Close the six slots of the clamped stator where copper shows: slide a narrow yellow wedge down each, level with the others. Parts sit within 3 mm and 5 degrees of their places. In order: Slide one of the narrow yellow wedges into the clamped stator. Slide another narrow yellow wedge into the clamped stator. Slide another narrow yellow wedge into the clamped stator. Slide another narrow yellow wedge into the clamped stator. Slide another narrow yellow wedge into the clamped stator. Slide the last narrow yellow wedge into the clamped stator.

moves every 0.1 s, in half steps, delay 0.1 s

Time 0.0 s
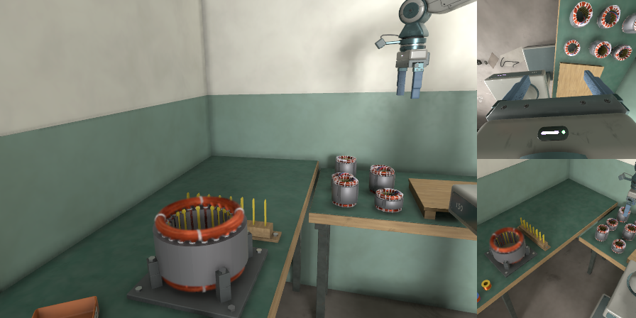C515 R628523492501600500514500599110e688449430

hold
B504500503
B515500512
B530501525
B544502537
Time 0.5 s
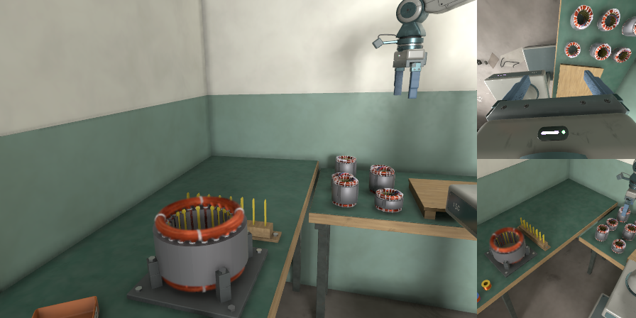C515 R623522491500600500512500599110e685449430

B553502544
B558503547
R498500499 B560503549
B558503546
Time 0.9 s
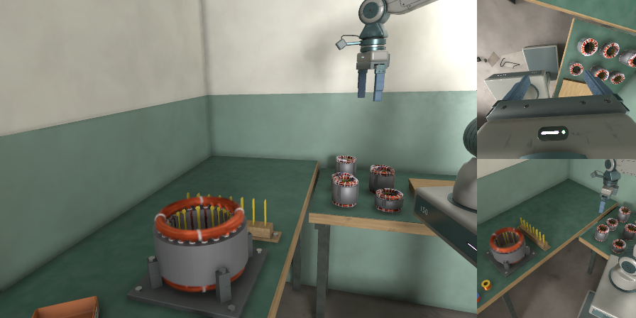C515 R592523483501600500498500600110e664449431

B551502539
B539501531
B526501521
B511500509
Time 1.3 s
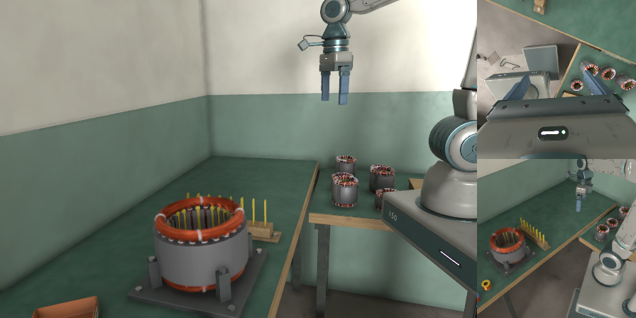C515 R566523473501600500487500599110e642449430

hold
hold
R502500501
hold
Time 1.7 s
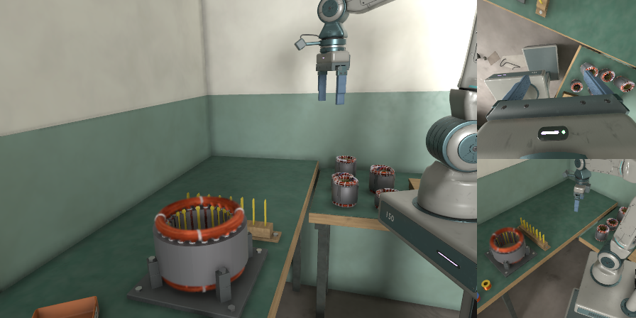C515 R565523473501600500486500599110e639449430

hold
hold
R487506500500500500491 B500500500
R472512500500502500483
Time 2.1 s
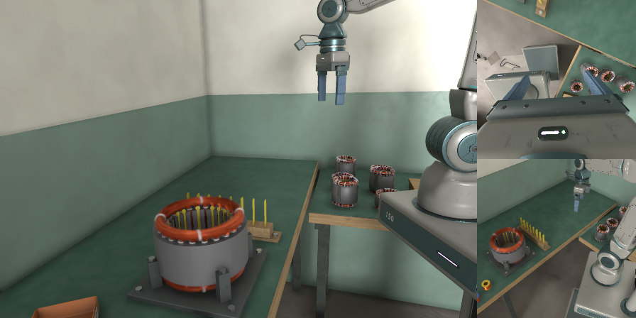C515 R565523473501600500486500599110e639449430

R447524498500504500500
R426534495500508500491
R410540495500512500500
R403542497500514500492
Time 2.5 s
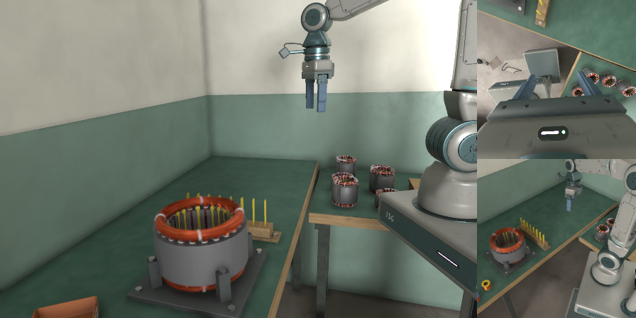C515 R552529472501600500491500600084e629448431

R402542496500512503500
R403542494500512503491
R404542496500514500500
R403542497500514500491
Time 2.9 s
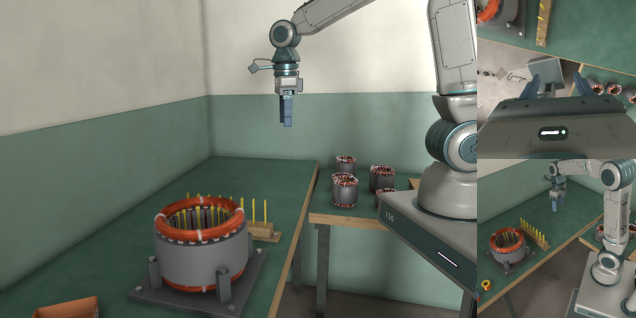C515 R531538471501600500500500600067e607450433

R402542496500514503500
R404542496500514503492
R406542494500512500500
R403542494500512500491
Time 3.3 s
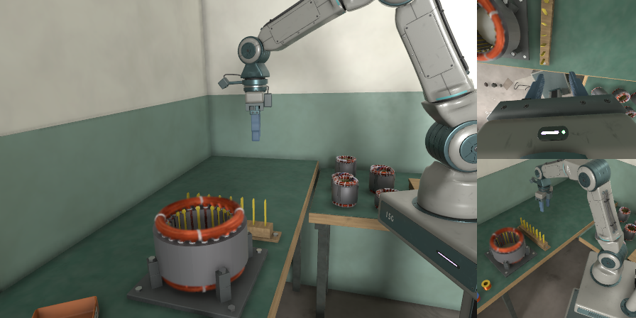C515 R511547470501600500511500599050e587457434

R403542494500514503500
R404542496500514503492
R406542497500512503500
R407544496500512503491
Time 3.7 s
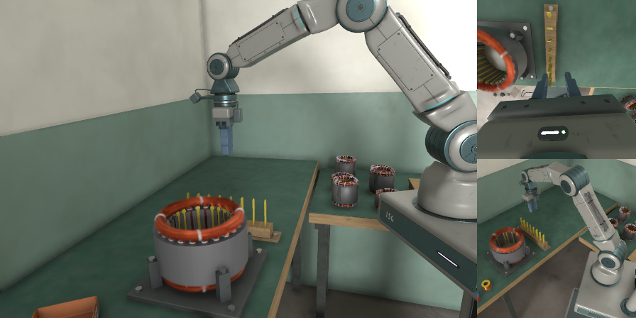C515 R490556469501600500521500598033e568468436

R412544497500512500500
R416546498500512500500
R424550497500510503500
R437550497500508503500
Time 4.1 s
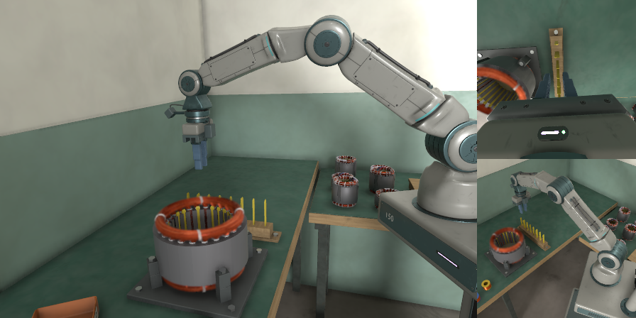C515 R471566468501600500529500596024e552484438

R459542499
R479534500
R494518501
R500508500
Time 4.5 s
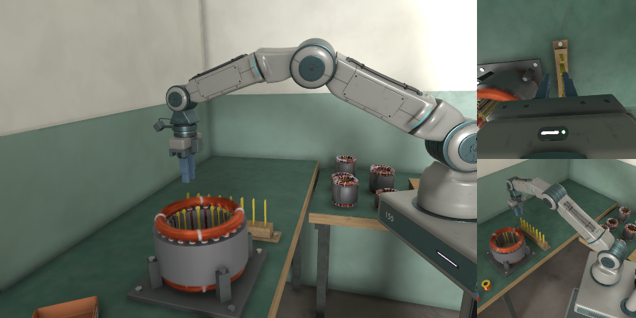C515 R463574467500600500532500595024e545496439

hold
hold
R500500500
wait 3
R501508506
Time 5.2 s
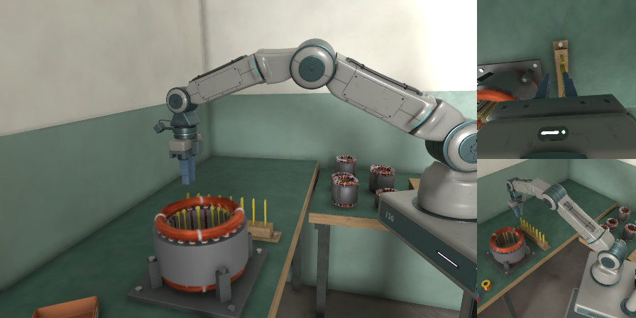C515 R463575467500600500532500595024e544497439

R499518510
R497532516
R496540520500498500500
R496544517
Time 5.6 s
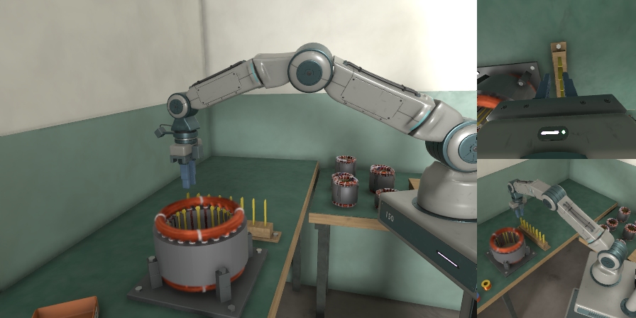C515 R463579469500600500532500595024e543499441

R498540512
R501526506
R500514503
hold
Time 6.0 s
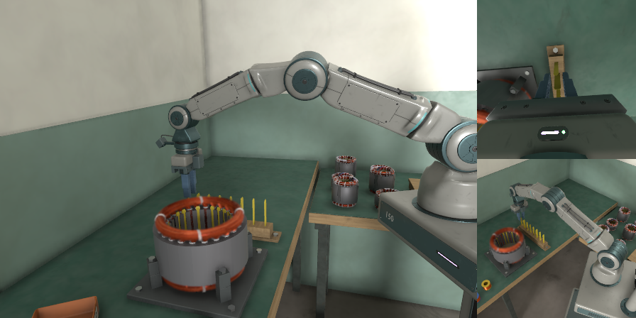C515 R463587472500600500531500595024e541503443

hold
R500500500500500500476
hold
hold
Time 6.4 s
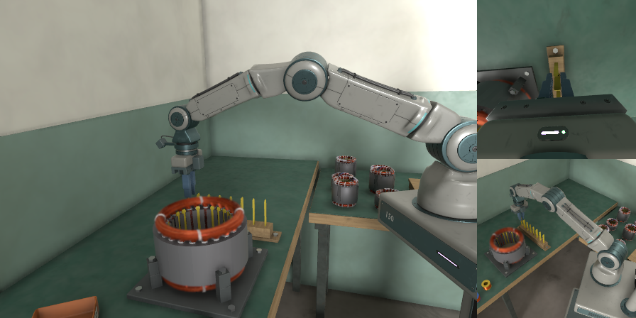C515 R462587472500600500531500595009e541503443

hold
R501498498
R501486498
R500468500
R500440500500504500500
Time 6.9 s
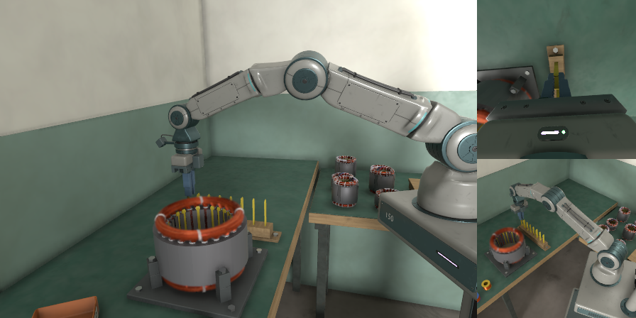C515 R463586472500600500531500595009e542503442

R501422498500510500500
R501422496500520500500
R502432494498532499500
R503440490498536499500
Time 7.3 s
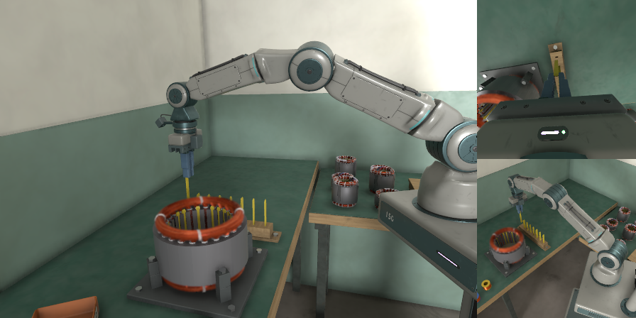C515 R463570472500600500541500591009e544498442

R506440484500538500500
R509442476500538500500
R512448471500538500500
R514454465498538499500
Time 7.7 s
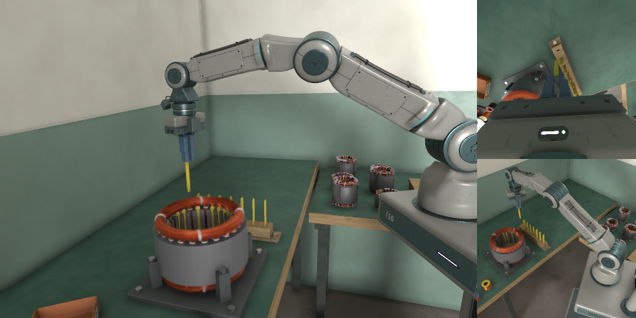C515 R464558468500600500565500576009e546493439

R516458456498536499500
R518464453500536500500
R520470449500538500500
R519478446500538500500
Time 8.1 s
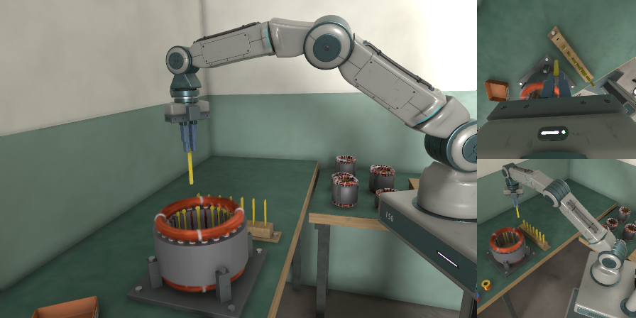C515 R468549458500600500583500555009e551486432

R521486444498538499500e521474453
R522492443498538499500e521476453
R523494441500536500500
R522498443501536498500
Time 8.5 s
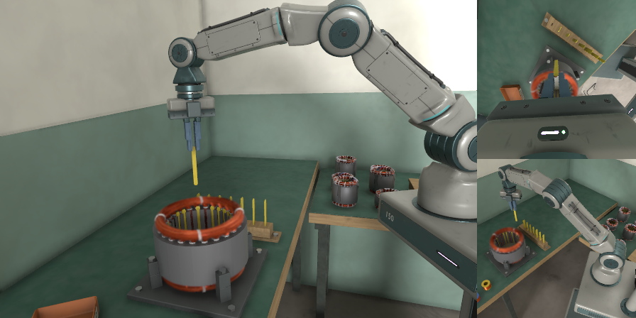C515 R472547446500600499596500529009e556480423

R522500443500538500500
R522502440500538500500
R522502443498532499500
R515512458498520499500
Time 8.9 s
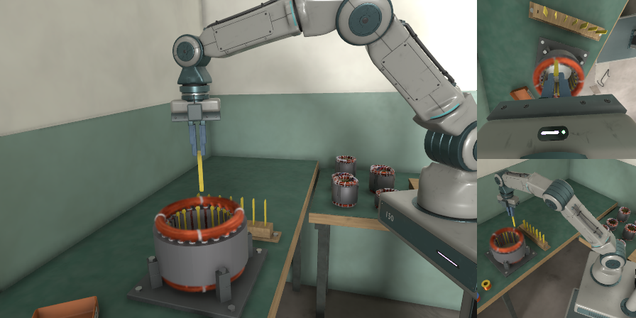C515 R477547434500600500600500502009e561475414

R509524476500510500500
R503522490
R500510497
R500504500
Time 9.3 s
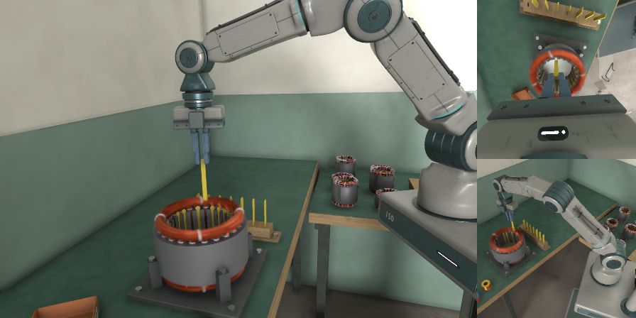C515 R479550429500600500600500495009e563474410

hold
hold
hold
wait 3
R497504500
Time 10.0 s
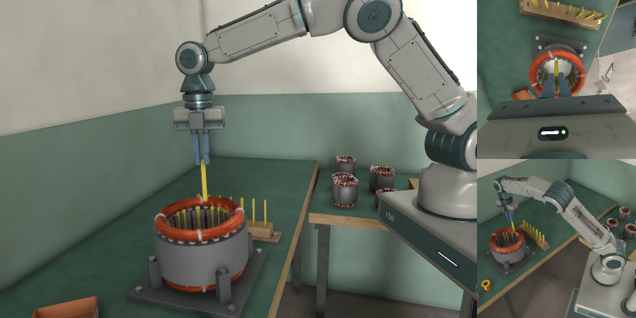C515 R479551429500600500600500495009e563474410

R497508500
R497516500
R500520500
R500518500
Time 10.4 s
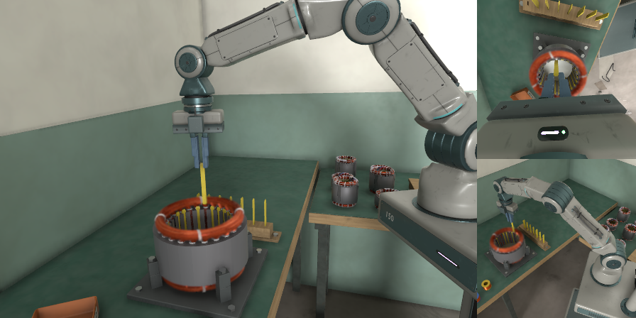C515 R479553429500600500600500495009e562475410

R500512500
R500514500
R500522500
R500530500
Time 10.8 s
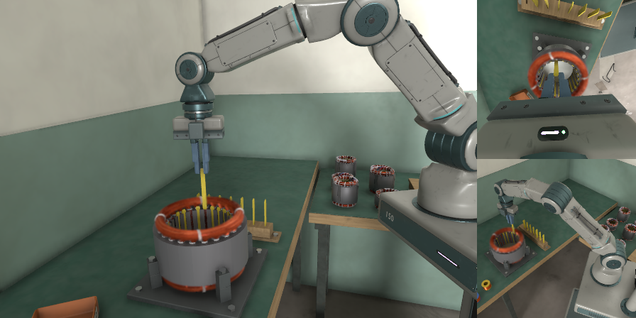C515 R479557429500600500600500495009e562476410

R500536500
R500544500
R499550502
R500552500
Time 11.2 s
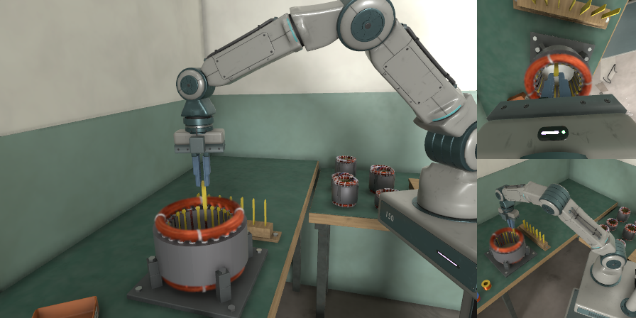C515 R479565429500600500600500495009e560478410

R500548500
R500540500
R500530500
R500520500
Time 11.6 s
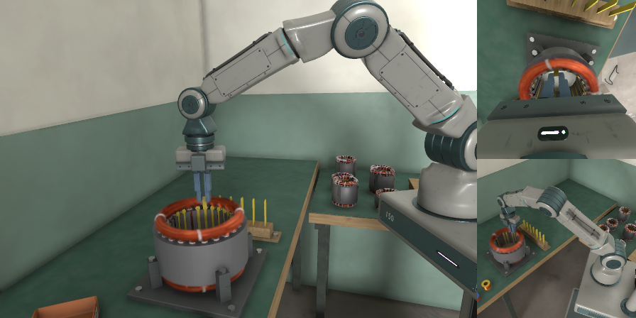C515 R478574429500600500600500495009e557481409

R500510500
R500504500
hold
hold
hold
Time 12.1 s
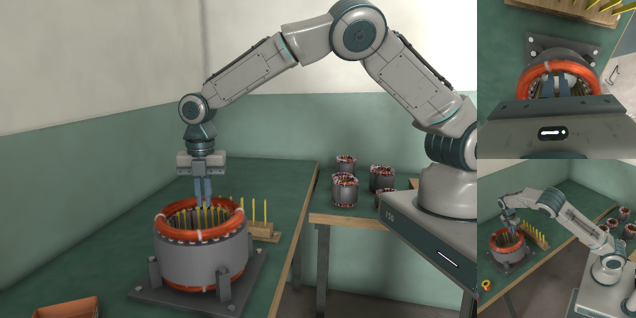C515 R478577429500600500600500495009e556482409

R500500500500500500510
R500500500500500500507
hold
hold
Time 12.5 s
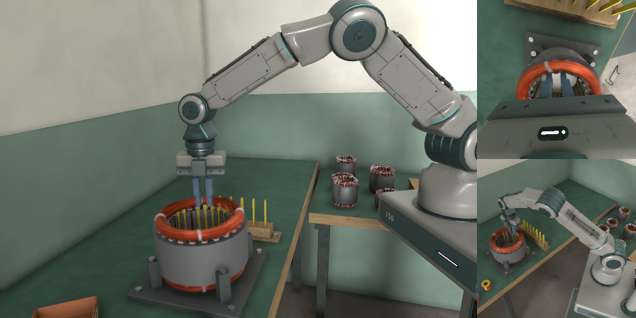C515 R478577429500600500600500495016e556482409

R500492500
R502476501
R501462506500490500500
R501454514500474500500
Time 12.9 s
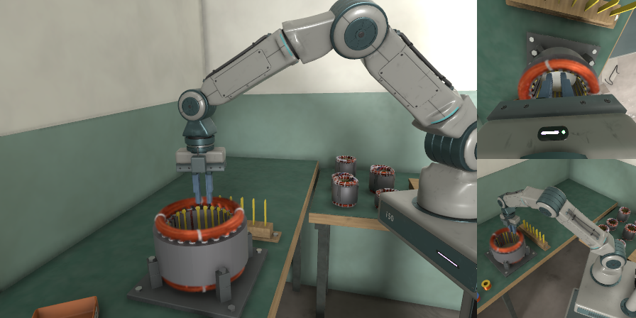C515 R478575429500600500600500495016e557481409

R500464528501466498508
R501480540500462500500
R501494548500462500500
R500498552500462500500
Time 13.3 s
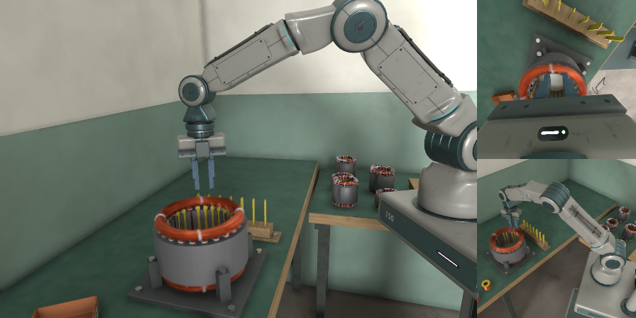C515 R479567435500600500598500522024e558478414

R499500551502460501500
R499502551502460501500
R502500551500462500500
R502500551500462500500
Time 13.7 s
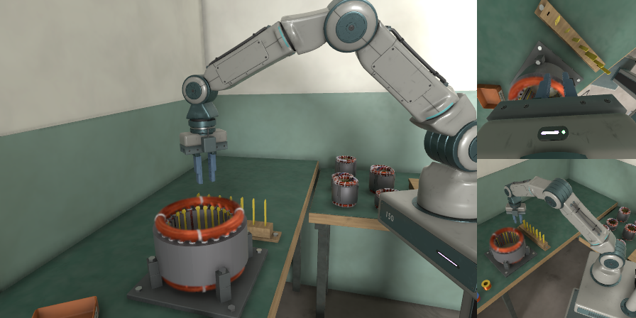C515 R479567447500600501587500549024e557478421

R500502550500462500500
R500506550500462500500
R501514548500462500500
R501520545502462501500
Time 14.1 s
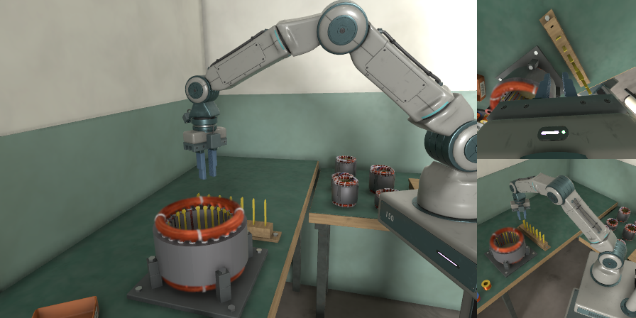C515 R479568457500600500570500571024e556479429

R501528540502462501500
R500538531500462500500
R499546523500462500500
R501552514501462498500
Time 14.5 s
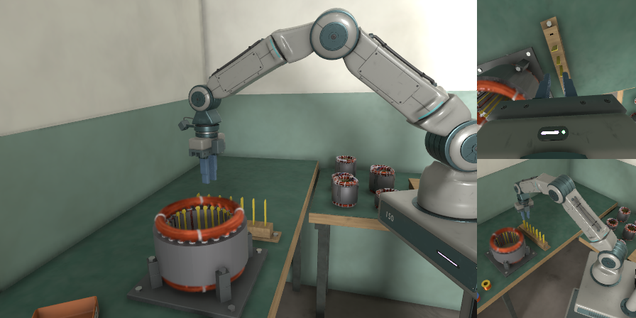C515 R479575465500600500547500588024e554481435

R501550508502472501500
R500546503500486500500
R502534501
R500520500
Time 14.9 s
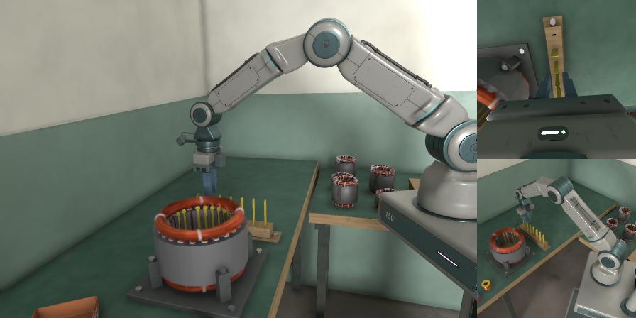C515 R479586467500600500531500595024e551485438

hold
hold
R500500500
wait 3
R500500500500500500476
hold
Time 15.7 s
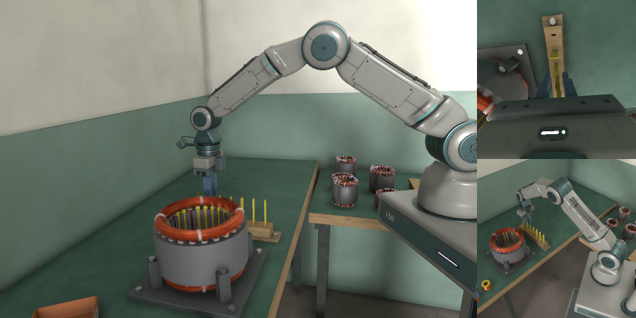C515 R479587467500600500531500595024e551487439

hold
hold
R500490500
R500476500
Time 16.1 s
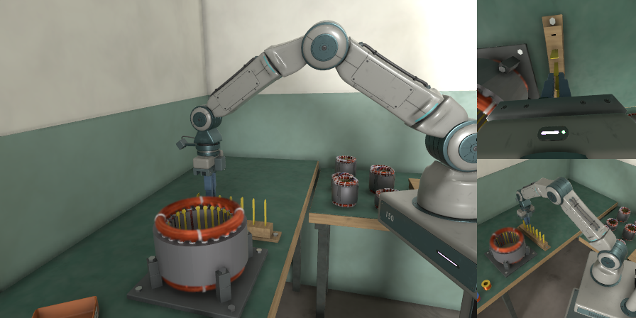C515 R479587467500600500531500595009e551487439

R501450498500502500500
R501424498500508500500
R499404494500518500500
R497400487500528500500
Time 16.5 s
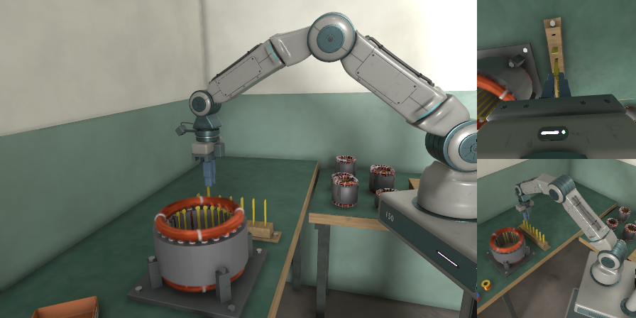C515 R479575466500600500535500594009e554483438

R495406475500536500500
R491412461500538500500
R487422444500540500500
R485438428498540499500
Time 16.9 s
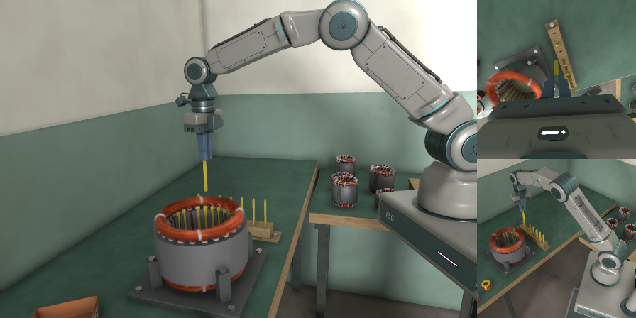C515 R477555460500600501559500581009e558477433

R482456415498538499500e500500450
R480474408500538500500e497506448
R479490404500538500500
R479502407500538500500
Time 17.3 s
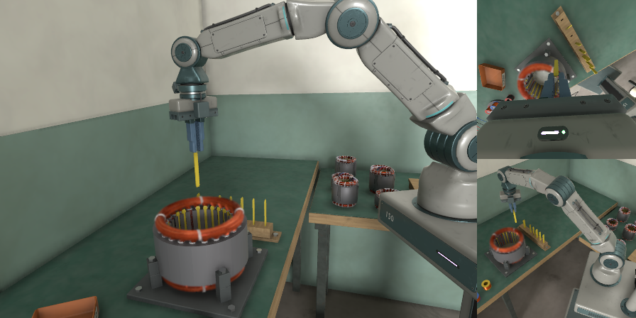C515 R474546441500600501579500561009e559476423

R483514423499530502500
R490526453499516502500
R497528479
R498518493
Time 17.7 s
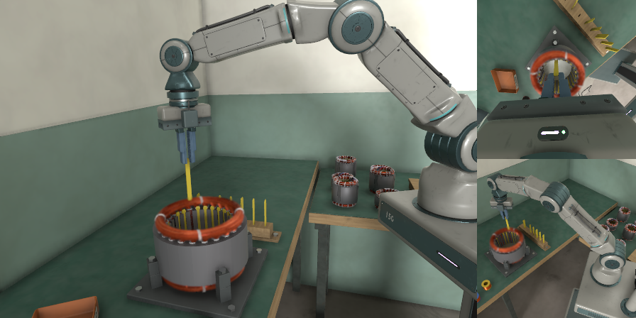C515 R471550428500600501589500546009e557479416

hold
R502502501
hold
R499500502
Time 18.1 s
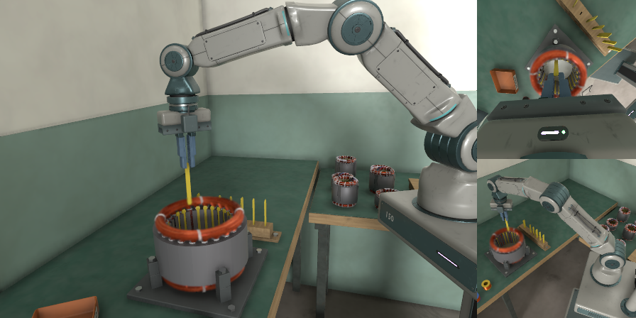C515 R471552427500600500589500546009e557479415

hold
hold
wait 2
R503504500500504500500
R504508498500506500500
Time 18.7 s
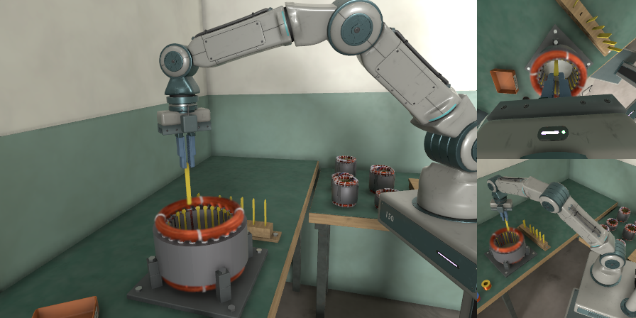C515 R470552427500600500589500546009e557480415

R501516498
R500520500
R500524500
R500524500
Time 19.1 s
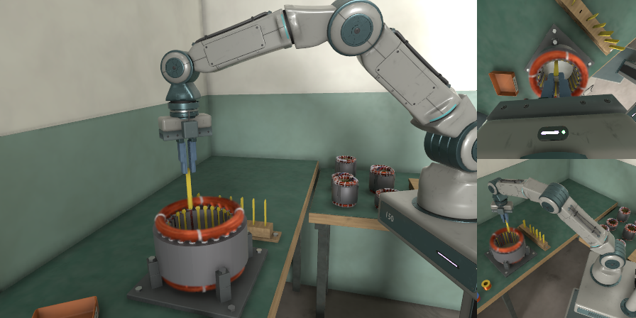C515 R471555427500600500590500544009e557480415

R500530500
R500536500500500497500
R499544502
R499550502
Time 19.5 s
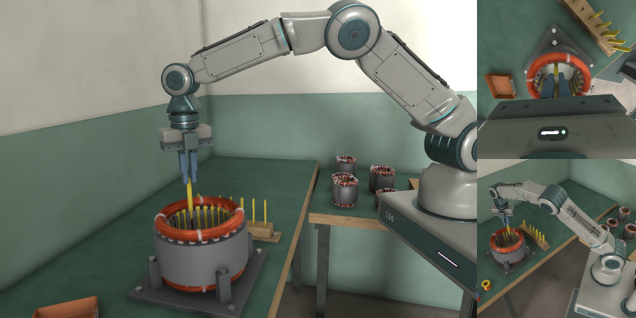C515 R471562427501600500590499544009e555482414

R500552500
R500550500
R500540500
R500530500
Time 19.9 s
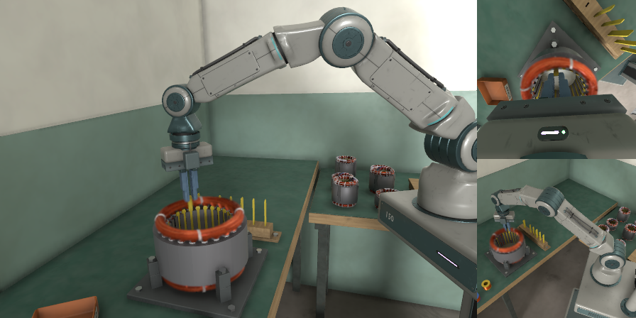C515 R471573427501600500590499544009e552485414

R500518500
R500510500
R500504500
hold
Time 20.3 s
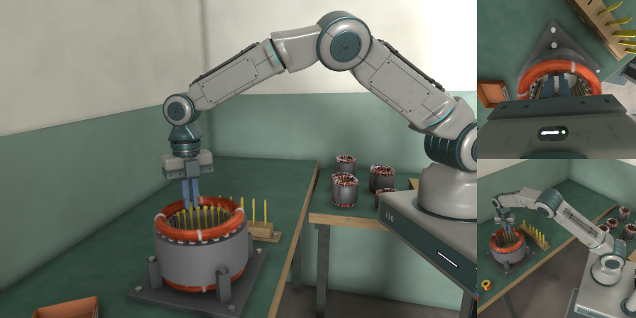C515 R471577427501600500590499544009e551487414

hold
hold
R500500500500500500510
R500500500500500500507
hold
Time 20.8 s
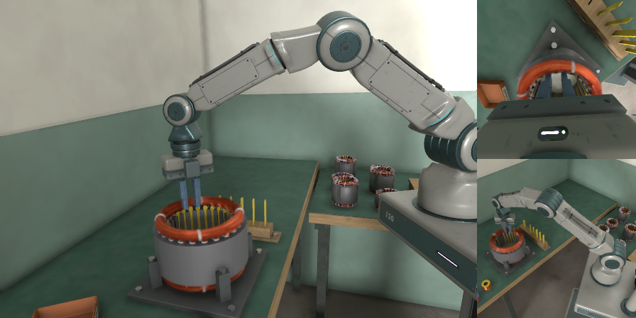C515 R471577427501600500590499544018e551487414

hold
R500492500
R500480500
R503470505500496500500
